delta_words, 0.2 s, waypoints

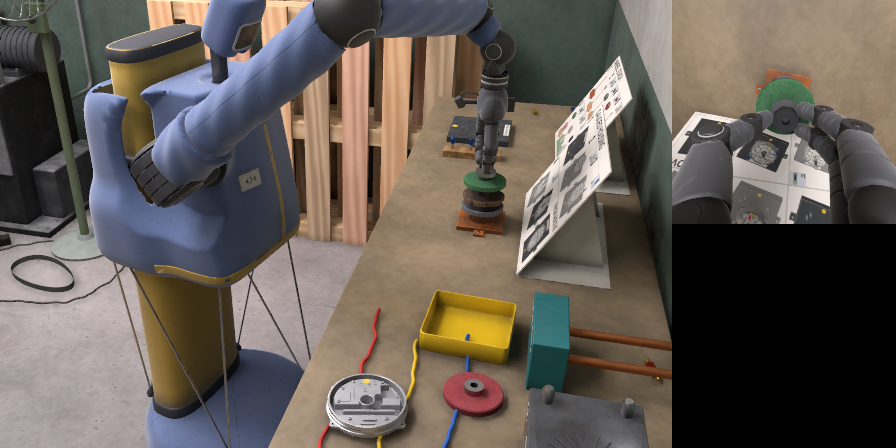R 350 652 1545, 0 100 0, 13 0 99, 29, tips 0 -26 177, 15 25 179, -15 25 179. Base. Camera 820, 0 47 88, 100 1 0

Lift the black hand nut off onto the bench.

R right 1 ccw 22 close 17t500511495i500491496m500491496 B500500500
